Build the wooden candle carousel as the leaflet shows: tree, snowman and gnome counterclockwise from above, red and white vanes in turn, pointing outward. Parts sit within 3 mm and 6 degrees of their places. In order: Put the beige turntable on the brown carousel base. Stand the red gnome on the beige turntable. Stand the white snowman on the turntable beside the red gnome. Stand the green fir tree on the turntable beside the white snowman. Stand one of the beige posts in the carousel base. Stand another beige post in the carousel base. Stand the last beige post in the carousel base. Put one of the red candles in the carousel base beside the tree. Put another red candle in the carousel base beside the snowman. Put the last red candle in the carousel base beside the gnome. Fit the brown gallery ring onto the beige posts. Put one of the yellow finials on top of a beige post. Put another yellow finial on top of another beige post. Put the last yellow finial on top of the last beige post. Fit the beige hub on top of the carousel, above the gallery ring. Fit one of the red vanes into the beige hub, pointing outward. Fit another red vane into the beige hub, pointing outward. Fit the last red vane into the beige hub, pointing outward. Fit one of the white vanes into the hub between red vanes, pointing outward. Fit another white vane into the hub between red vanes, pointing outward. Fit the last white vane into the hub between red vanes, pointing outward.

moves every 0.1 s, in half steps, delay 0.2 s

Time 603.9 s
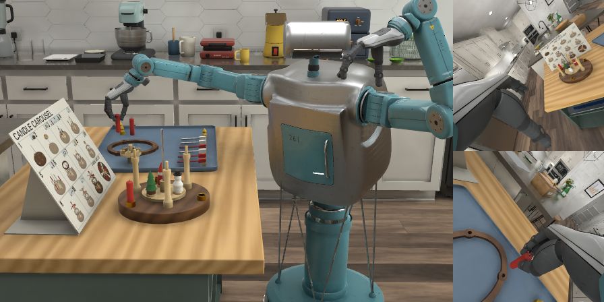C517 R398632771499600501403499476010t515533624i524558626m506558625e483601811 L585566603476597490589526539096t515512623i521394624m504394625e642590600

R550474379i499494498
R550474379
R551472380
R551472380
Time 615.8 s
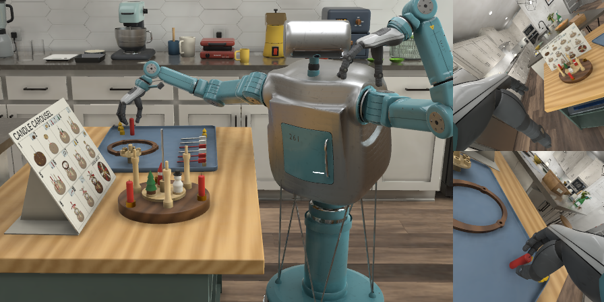C517 R404645807500600500413500451033t515523624i524571625m506571626e490618814 L585565603476597490589526539096t515512623i521394624m504394625e643590600

Rt500504500i500497500m500497500
Rt500506500i500495500m500495500
Rt500506500i500495500m500495500
Rt500505500i500494500m500494500
Rt500504500i500494500m500494500
Rt500504500i500494500m500494500
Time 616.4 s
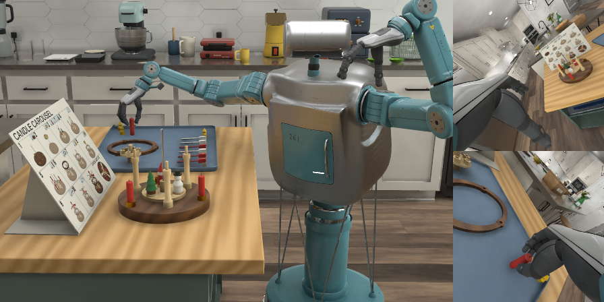C517 R404645807500600500413500451022t515529624i524566626m506566626e490618814 L585565603476597490589526539096t515512623i521394624m504394625e643590600

Rt500504500i500494500m500494500
Rt500505500i500494500m500494500
Rt500502499i500498499m500499499
Rt501507498i499498499m500498498
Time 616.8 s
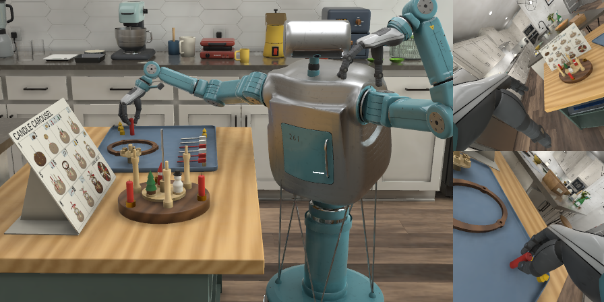C517 R404645807500600500413500451013t515532625i524560626m506560626e490618814 L585565603476597490589526539096t515512623i521394624m504394625e643590600

Rt501512496i499496498m500496497
Rt501514495i499494497m500494497
R500496500t501513496
R500474500t501513496i498493498m499493497
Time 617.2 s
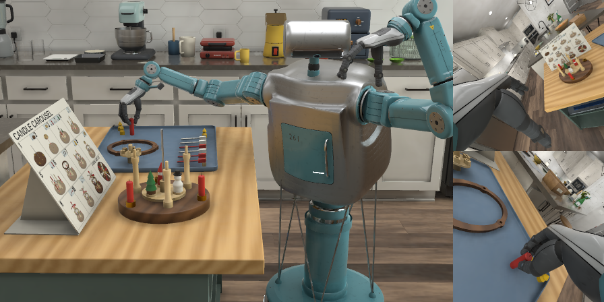C517 R404645807500600500413500451011t515533624i524559626m506559625e490618814 L585565603476597490589526539096t515512623i521394624m504394625e643590600

R500452496
R505438471e489488496
R512436442e491496495
R517450409
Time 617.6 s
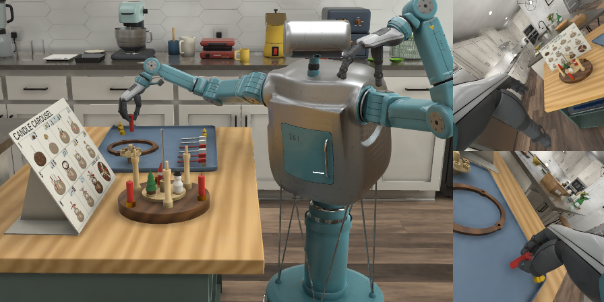C517 R404640807500600500413500451010t515534624i524559625m506558625e489616813 L585565603476597490589526539096t515512623i521394624m504394625e643590600

R522466384
R524480371
R523486369
R523490369e477490487
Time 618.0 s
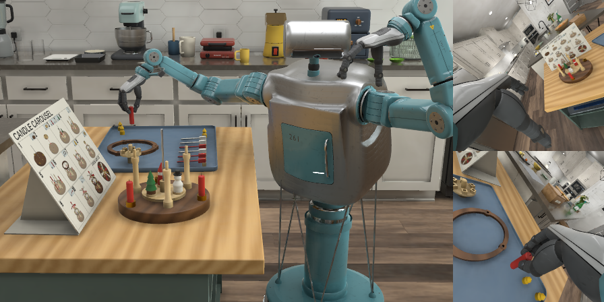C517 R408628786500600501413500451010t515534624i523559626m506558625e488615813 L585565603476597490589526539096t515512623i521394624m504394625e643590600

R525492370e470484483
R526490368e464478478
R526490368e457470471
R527490371
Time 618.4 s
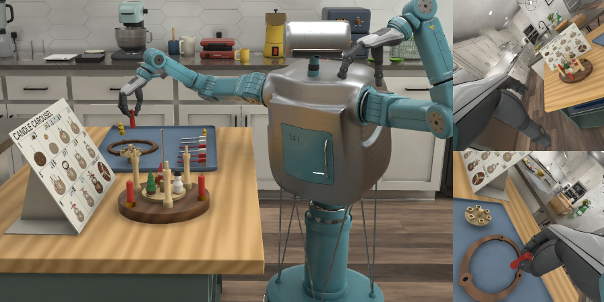C517 R414626758500600501413501451010t515534624i523559626m506558625e482611809 L585566603476597490589526539096t515512623i521394624m504394625e642590600

R531492371m500494498
R533492372
R535490373
R537490372
